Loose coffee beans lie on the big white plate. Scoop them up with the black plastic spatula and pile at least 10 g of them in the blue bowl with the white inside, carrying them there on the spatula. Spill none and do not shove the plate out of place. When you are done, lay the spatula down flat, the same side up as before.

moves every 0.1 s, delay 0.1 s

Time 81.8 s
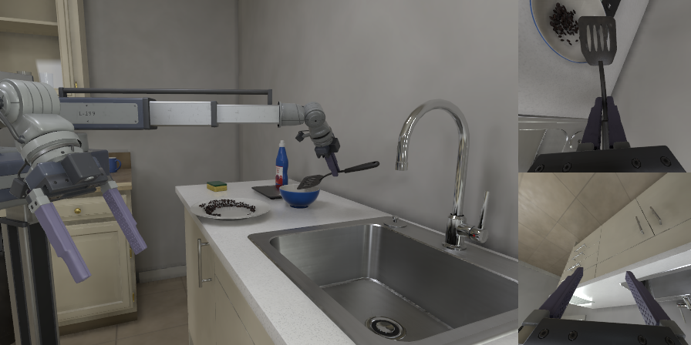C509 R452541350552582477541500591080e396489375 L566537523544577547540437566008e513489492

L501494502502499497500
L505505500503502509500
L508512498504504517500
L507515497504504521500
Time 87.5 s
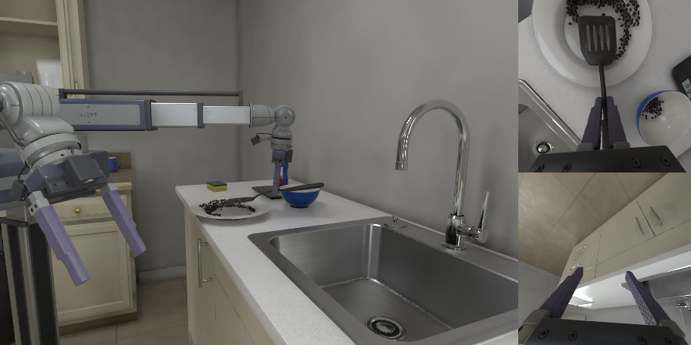C509 R451541350552582477541500591080e396490375 L513552510491598515515486598008e493490498

R500526500e500526500 L499525500e501526500
R499521500e499522500 L500521500e501522499
R499512499e499513500 L500512499e501513499
hold
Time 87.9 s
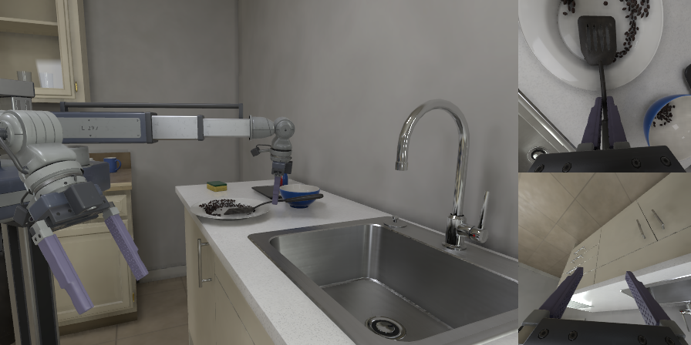C509 R451551350552582477541500591080e396499375 L513562510491598516515486598008e493499498

hold
R500499500
hold
hold
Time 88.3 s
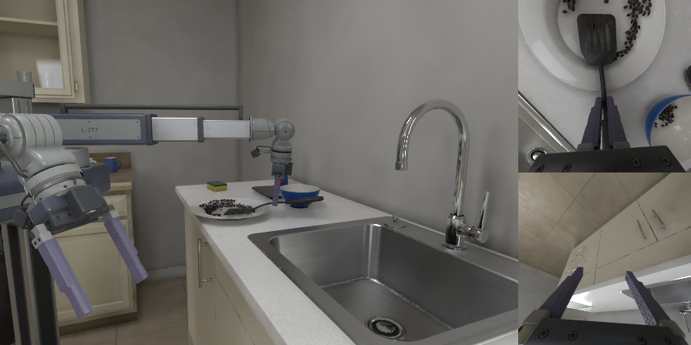C509 R451552350552582477541500591080e396500375 L513562510491598515515486598008e493500498

L496499501
L491499502501500499500
L485499503
L481499503500500498500
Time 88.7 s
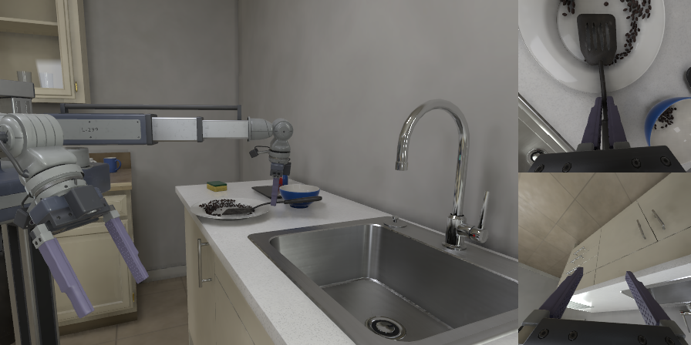C509 R452552350552582477541500591080e396500375 L512562510492598516515486598008e492500498

L479500503
L478500504
L478499504500500499500
L479499503500501499500
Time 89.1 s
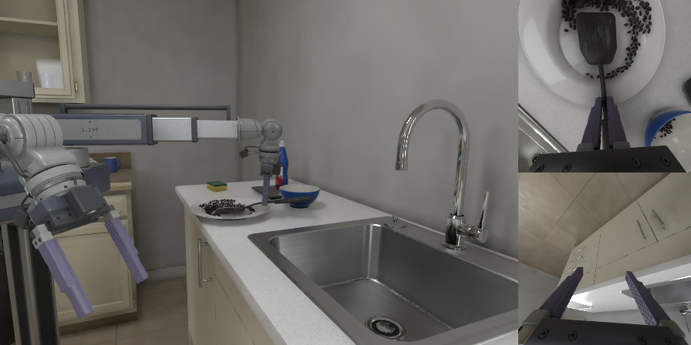C509 R451552350552582477541500591080e396500375 L503562511493599516515486598008e484500499

L483499497500506499500
L488499492500511500500
L494499491500511500500
L497499496
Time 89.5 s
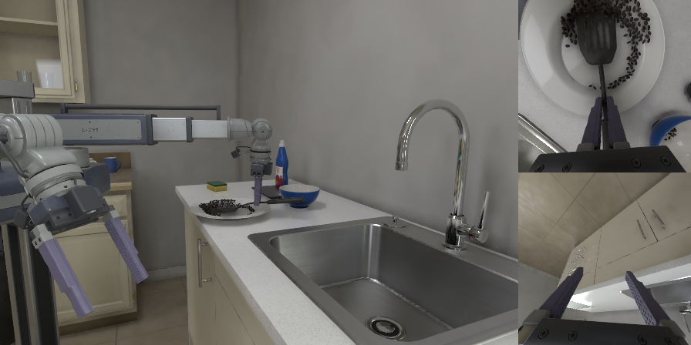C509 R451552350552582477541500591080e396500375 L498562510495599516523486596008e476500498

L500499505500495500500
L502499512500485501500
L501498516501480503500
L499497515501480506500
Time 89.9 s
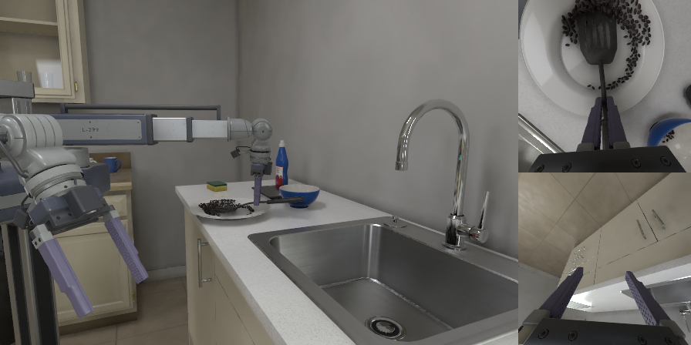C509 R451552350552582477541500591080e396500375 L498562512493599515515486598008e476500499

L497496512501484508500
L497495508500488510500
L498495504500493508500
L500496501500497506500
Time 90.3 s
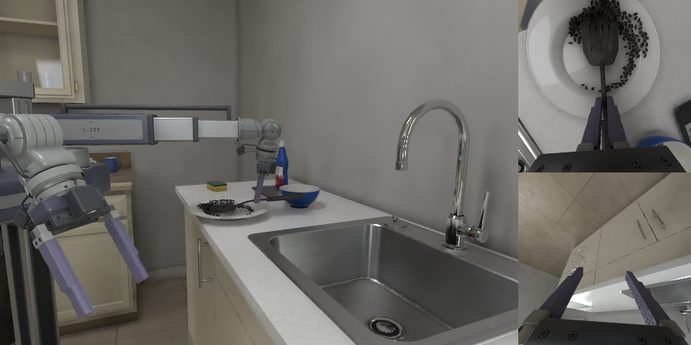C509 R451552350552582477541500591080e396500375 L497561517480597514498485599009e483500504

L500497500500499503500
hold
hold
hold
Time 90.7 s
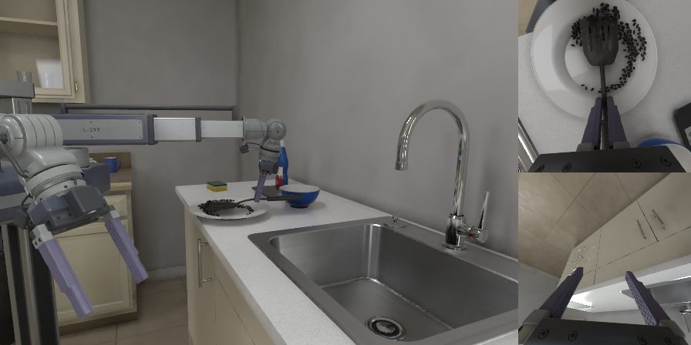C509 R451552350552582477541500591080e396500375 L497561517476596514496485599008e487500505

R499496500 L500496499
R499490500e500491500 L500490499e500491500
R500481500e499483501 L500480500e500483500
R500473499e499476501 L500473500e501476500
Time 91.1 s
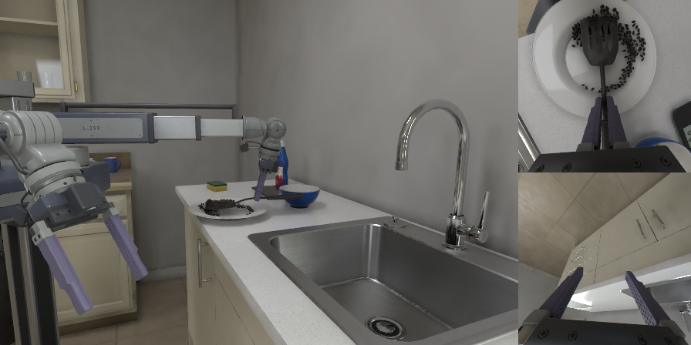C509 R451550350552582477541500591080e396499375 L497559517476596514496485599008e487499505

R500471499e499473500 L500470500e501473500
R499474499e500475500 L500474499e499475500
R499482500e500482500 L499481499e499482500
hold
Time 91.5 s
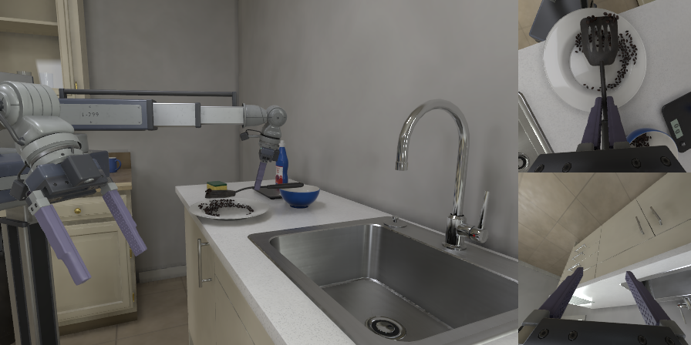C509 R451540350552582477541500591080e396490375 L498549517476596514496485599008e487490505

hold
L500500500
hold
hold
L502499499499501500500
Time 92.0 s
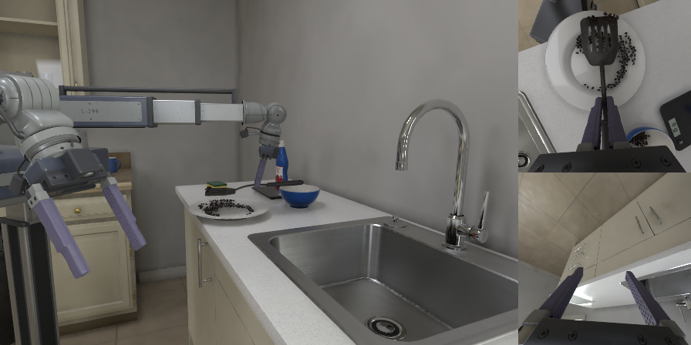C509 R451539350552582477541500591080e396488375 L497548517476596514496485599008e487488505

L506499498498503501500
L512499495496505502500
L517499494494507503500
L525499495493510503500
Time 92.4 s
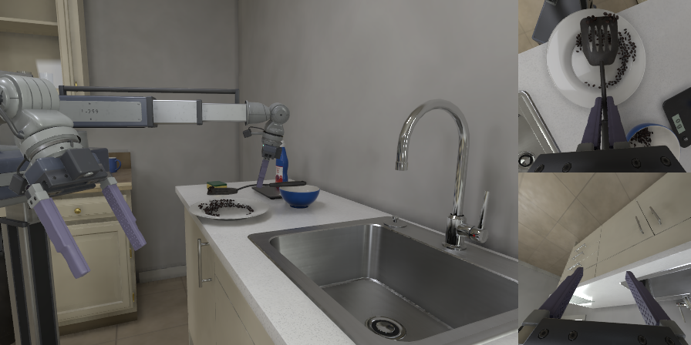C509 R451539350552582477541500591080e396488375 L500548516475596511501488599008e490488505

L531499498493513503500
L537499499496515502500
L540499498498517501500
R500499499 L541499494500518500500
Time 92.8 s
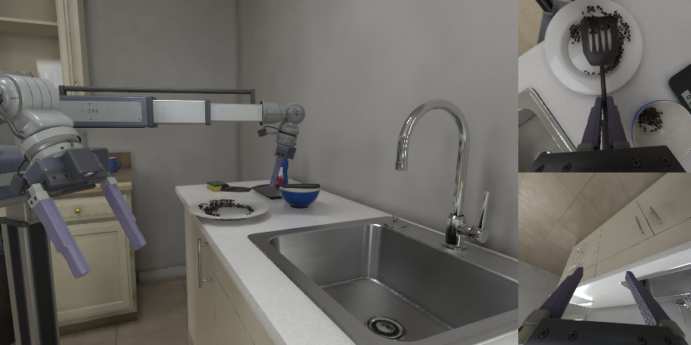C509 R451539350552582477541500591080e396488375 L512548515474596509518496598008e502488506

L540499492500518500500
L540499492500518500500
L538499494500518500500
L536499496500518500500
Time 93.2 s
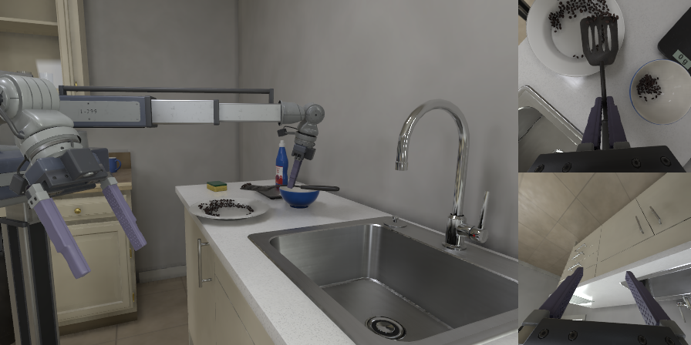C509 R452539350552582477541500591080e396488375 L527548512476596514540496592008e516488501

L535499497500518499500
L534499498500518499500
L532499499500518500500
L531498500500518500500
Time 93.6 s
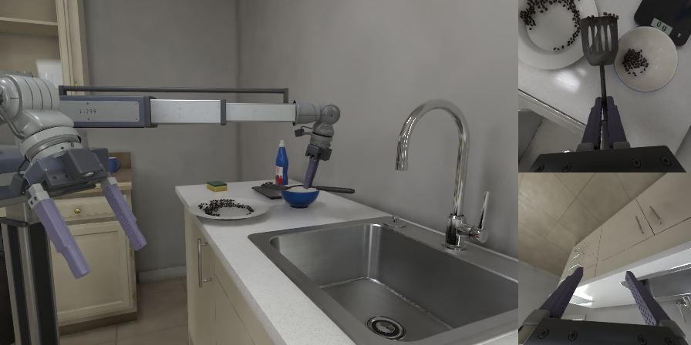C509 R452539350552582477541500591080e396488375 L540548511480596519560496580008e526488498

L530498501500518500500
L527499502500517500500
L525498503500516500500
R499499500 L521498503500514500500
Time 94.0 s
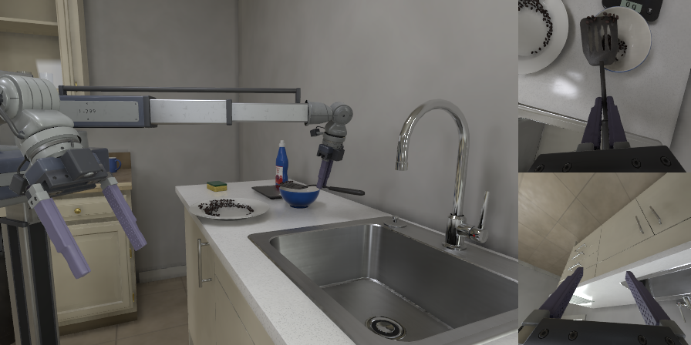C509 R452539350552582477541500591080e396488375 L552548512485596523577497564008e535488496

L516498503500511499500
L511499502500508499500
L506498502500505499500
hold
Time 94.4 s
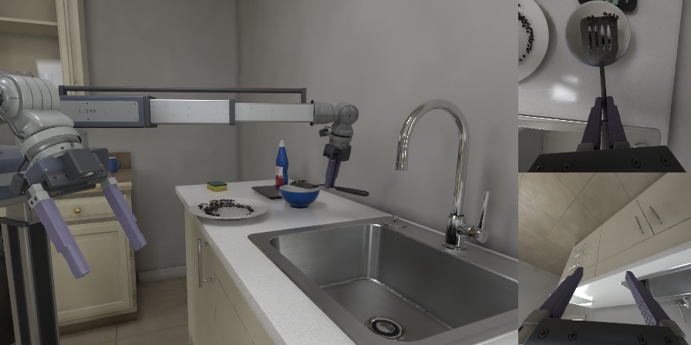C509 R452539350552582477541500591080e396488375 L558548513489596525585496553008e539488496

hold
L499498500500500500500
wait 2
L501498500502500498500
L502498501504499494500
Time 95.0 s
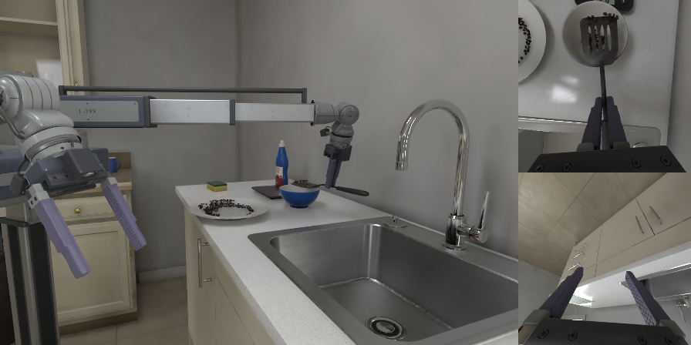C509 R452539350552582477541500591080e396488375 L558548513489596525585496552008e540488496

L503496502506499488500
L503494504507499483500
L504492505507498480500
L505490505506498479500
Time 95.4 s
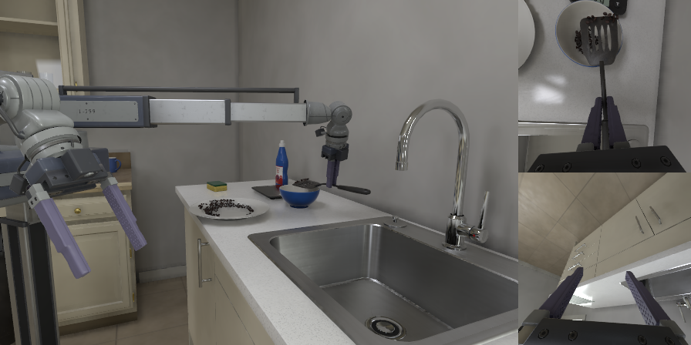C509 R452539350552582477541500591080e396488375 L560547514504594532583479552008e534488493

L506489505504497478500
L505487505503497478500
L503485505501496478500
L501483505500496478500
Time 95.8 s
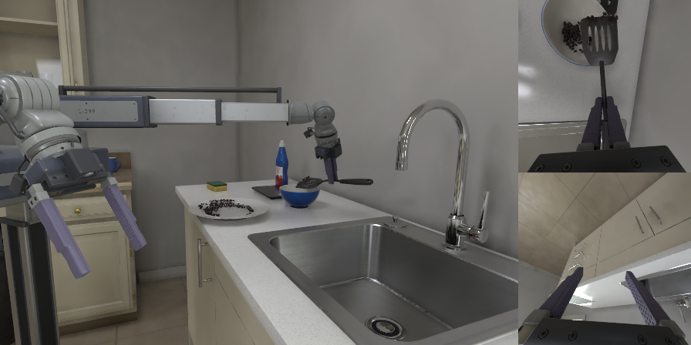C509 R452539350552582477541500591080e396488375 L562543516528589537571455554008e521488492

L498483506498496478500
L497483505497496480500
L496489503
L497496500501499498500
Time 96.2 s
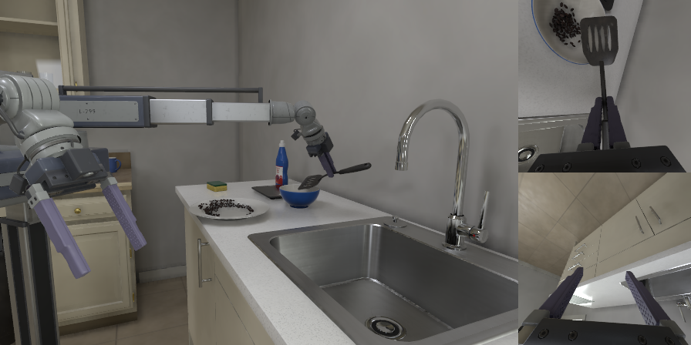C509 R451539350552582477541500591080e396488375 L561538518548579537554440559008e507488493

L498505498504502509500
L499510497506503517500
L498512496506504521500
L497511496505503522500
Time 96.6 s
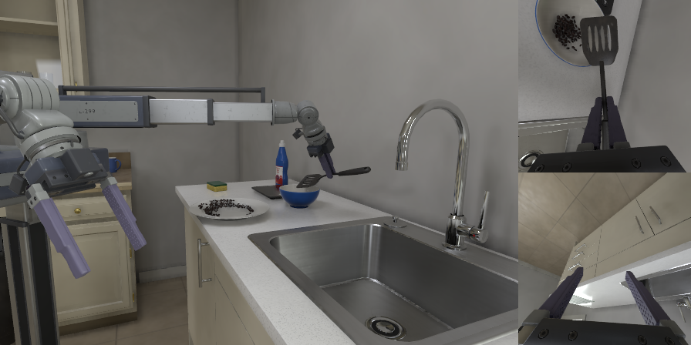C509 R451539350552582477541500591080e396488375 L561540518539583540562444554008e509488492

L496509494503503522500
L496508493502502522500
L500509492498503521500
L505509495494504520500
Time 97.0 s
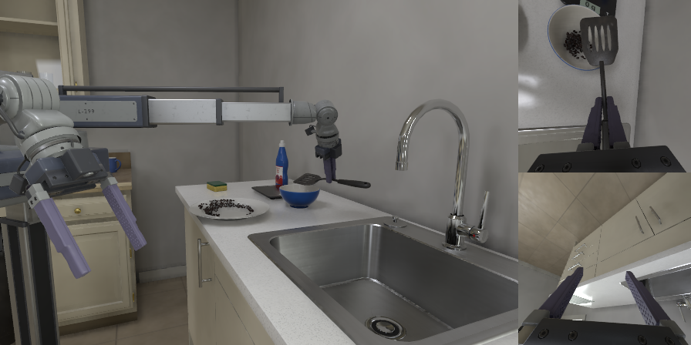C509 R451539350552582477541500591080e396488375 L560544516517589543578462550008e522488489

L509509508492508518500
L510506524492511517500
L508504537493513514500
L506502540494513512500
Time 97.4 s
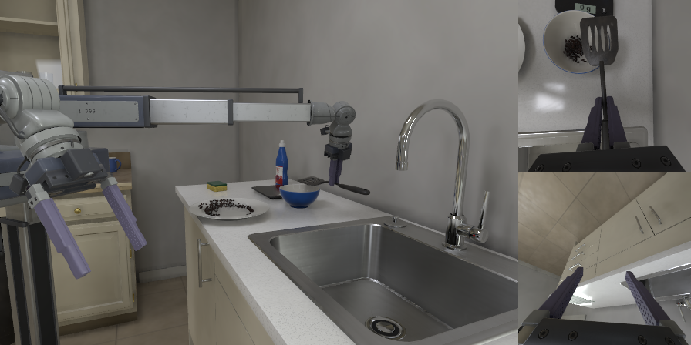C509 R452539350552582477541500591080e396488375 L563547520499594534589486543008e537488495

L503500534496510509500
L501499523498507506500
L500498512
L499498504
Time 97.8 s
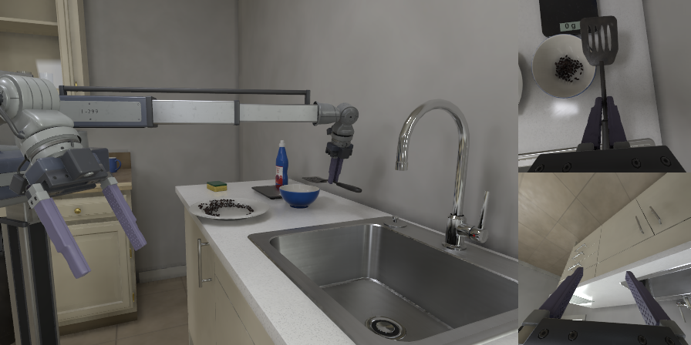C509 R452539350552582477541500591080e396488375 L565548531492595529595498532008e544488509

hold
hold
hold
L495498498500498500500
L489498496500495500500
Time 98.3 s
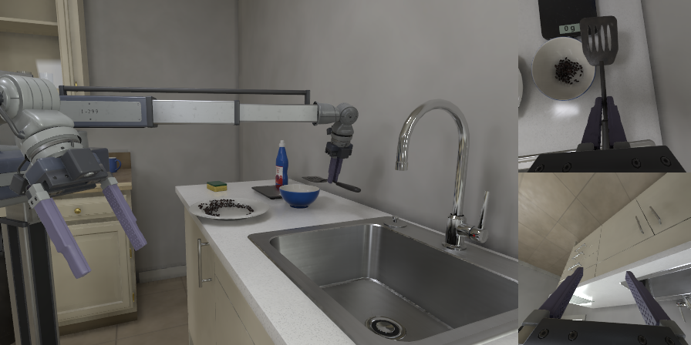C509 R452539350552582477541500591080e396488375 L565548532492595530595498532008e544488510

L478499491500491501500
L469499488499487501500
L463499484499484501500
L462499483499482500500
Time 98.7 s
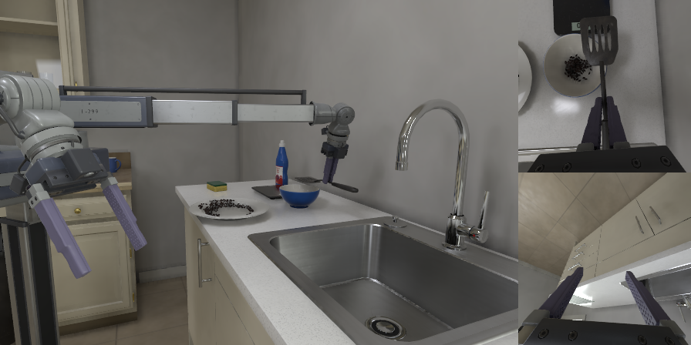C509 R452539350552582477541500591080e396488375 L560548530490595529592498539008e540488509

L461499482499481500500
L462499481499481500500
L464500480498481500500
L467500478498481499500
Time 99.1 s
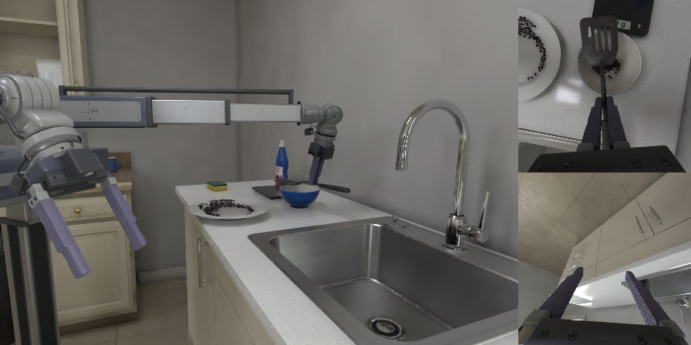C509 R452539350552582477541500591080e396488375 L546548524483596524581499559008e530488506

L471501477497480498500
L475501476497479497500
L480501476497479496500
L483502476497479495500
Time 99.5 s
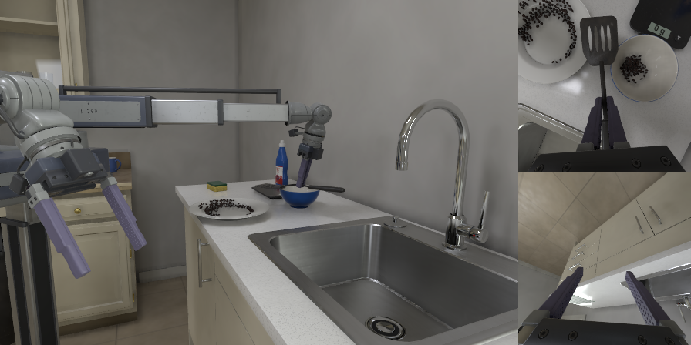C509 R451539350552582477541500591080e396488375 L533549515480597516561500579008e520488503

L487502476496480494500
L488502477496480492500
L489502477496482490500
L488502480496484487500
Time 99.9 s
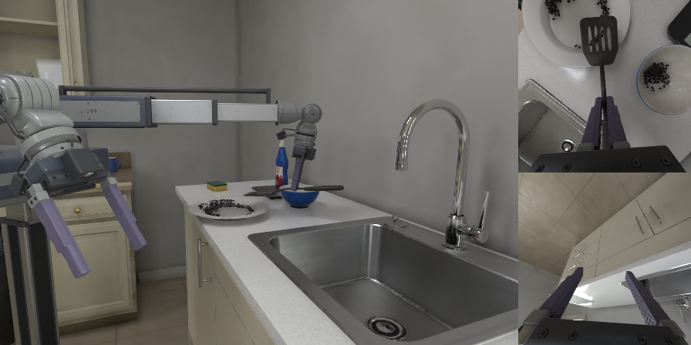C509 R451539350552582477541500591080e396488375 L527550507484599506538500593008e512488500

L486501487495490484500
L483499494495495481500
L479497496496499482500
L476496493497502486500
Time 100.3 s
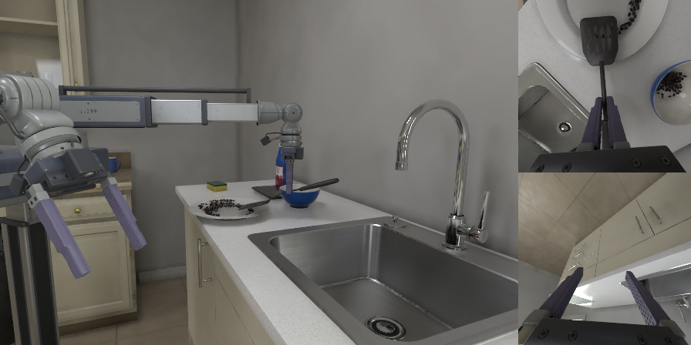C509 R452539350552582477541500591080e396488375 L523551501503600499523500597008e496488500

L473497484498508492500
L471498477499513497500
L470499473500518500500
L470499474499520500500
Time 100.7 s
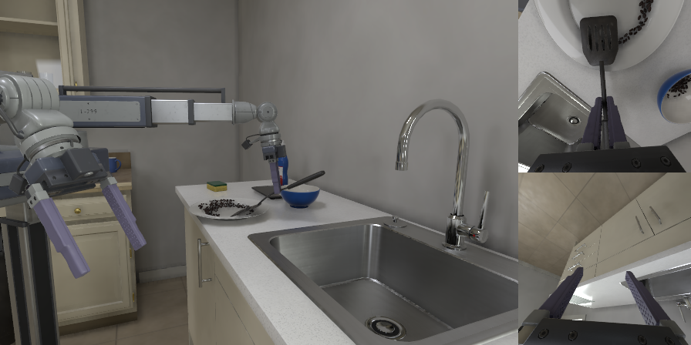C509 R451539350552582477541500591080e396488375 L513550497515599495531500595008e478488497

L469499477499522500500
L469499481499522500500
L470499485500522500500
L470499488500522500500
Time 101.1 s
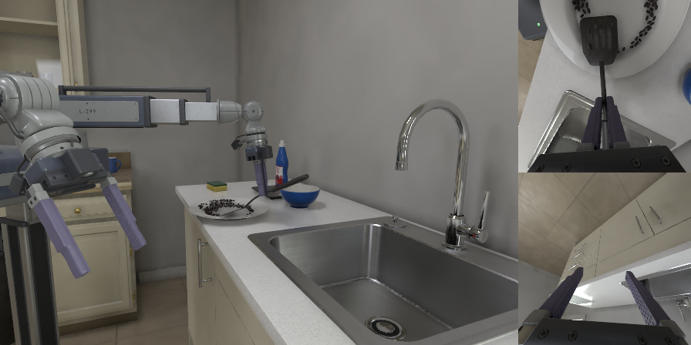C509 R451539350552582477541500591080e396488375 L502550488513599491555501583008e468488492

L469499491500522500500
L469499494500521500500
L470499497500521500500
L471499501500521501500
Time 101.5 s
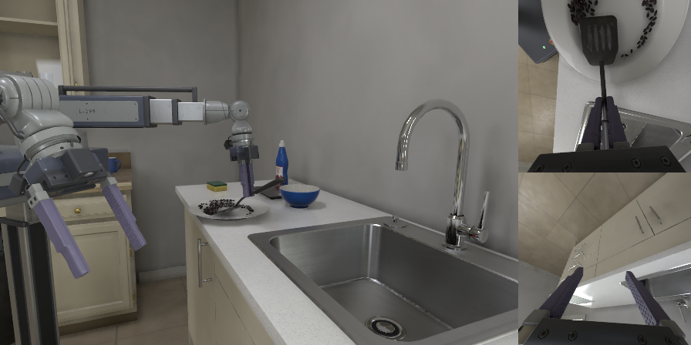C509 R451539350552582477541500591080e396488375 L490550485510599487576500565008e459488491

L473499506500521501500
L477500510501519501500
L485500508504514502500
L496501504508507504500
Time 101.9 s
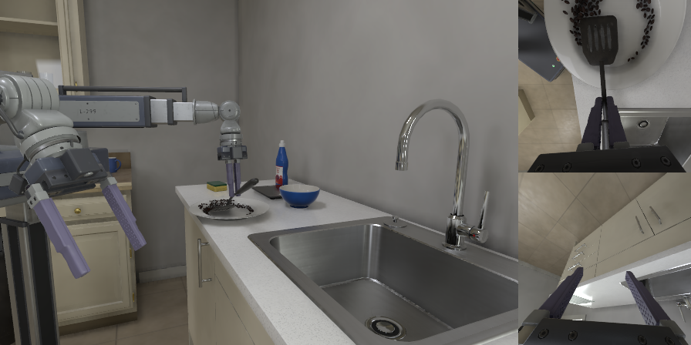C509 R451539350552582477541500591080e396488375 L480550486506599485591501542008e451488493

L510502505512500505500
L521501510514493506500
L528499512513487506500
L531498510510483505500
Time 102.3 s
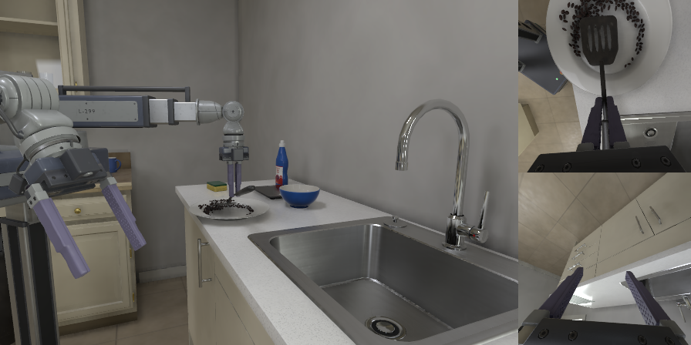C509 R451539350552582477541500591080e396488375 L482550489500600498592501539008e457488489

L532498506507480504500
L532498504505479503500
L531498502503480502500
L528499500501482501500
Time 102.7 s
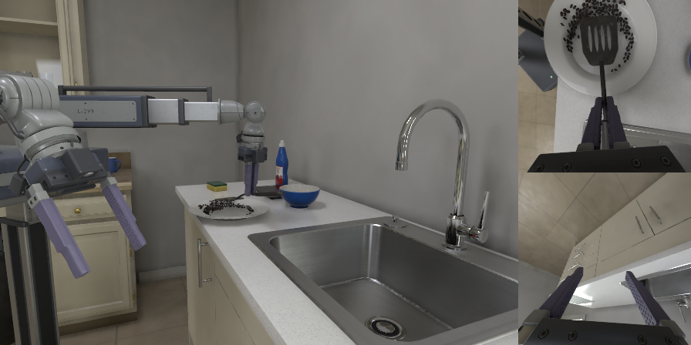C509 R451539350552582477541500591080e396488375 L494550492493599508580501560008e473488486

L522499498500487500500
L514499498500491500500
L507499499
hold
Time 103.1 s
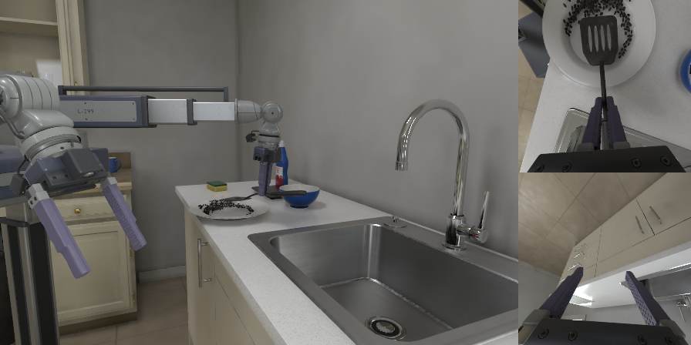C509 R451539350552582477541500591080e396488375 L502550492491599508568501573008e484488486

hold
hold
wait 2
R500504500e500506500 L500504500e500506500
R500513500e500514500 L500513500e500514500
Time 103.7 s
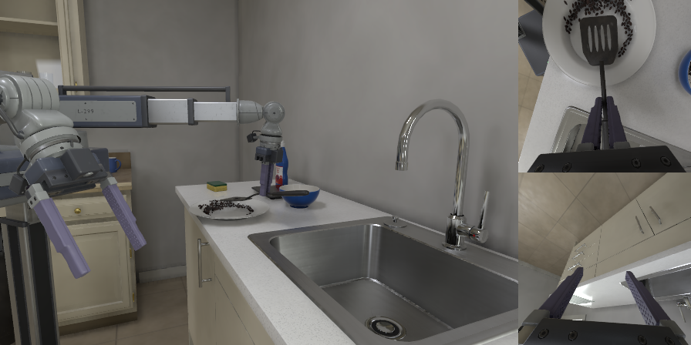C509 R451539350552582477541500591080e396488375 L503550491490599508566501575008e484488486

R500522500e501522500 L500522500e500522500
R500526500e501526500 L499526500e500526500
R499525500e499526500 L499525500e500526500
R499519500e499520500 L499519500e500520500
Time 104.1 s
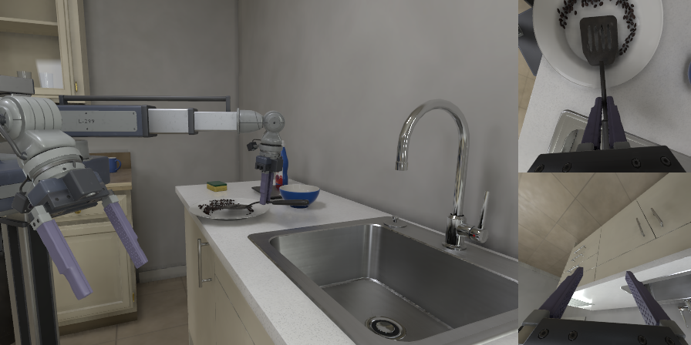C509 R452547350552582477541500591080e396494375 L503558491490599508566501575008e484494486

Re499511500
R500502499
hold
hold
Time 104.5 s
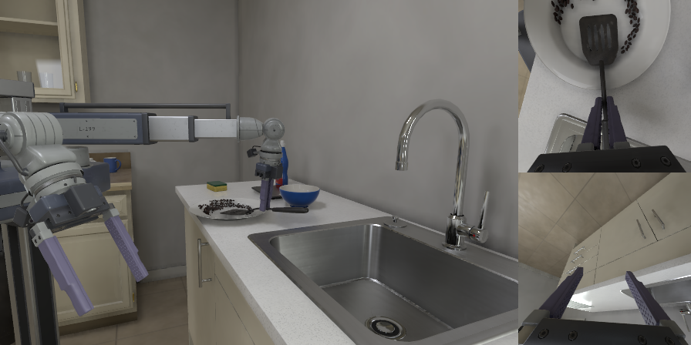C509 R451551350552582477541500591080e396500375 L503562492490599508566501575008e484500486

hold
L497499501
L493499503
L489500507499499499500
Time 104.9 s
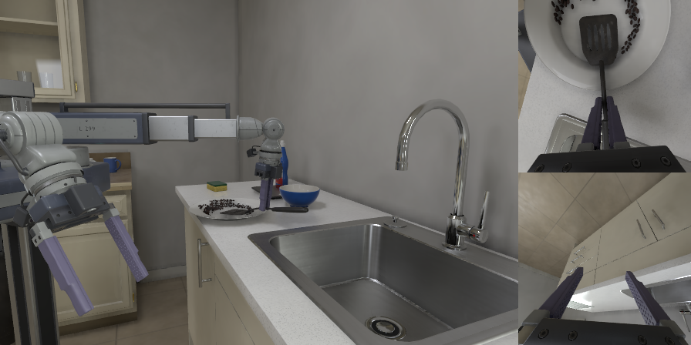C509 R452551350552582477541500591080e396499375 L503562492490599508566501575008e484499487

L486500510
L484500512499500499500
L484499512
L484499512
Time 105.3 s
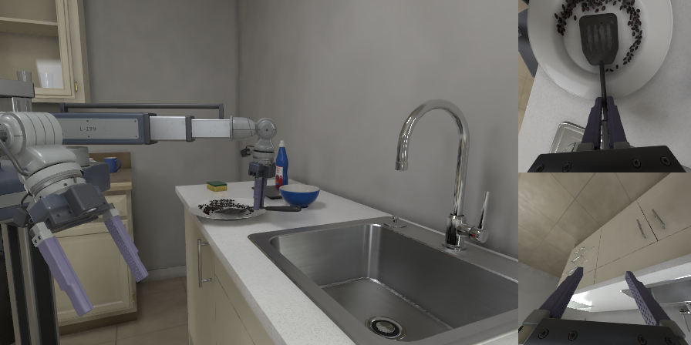C509 R451551350552582477541500591080e396500375 L498562496491599507566501575008e479500490

L485499512
L488499513500497499500
L492499513500493499500
L499499514500487500500
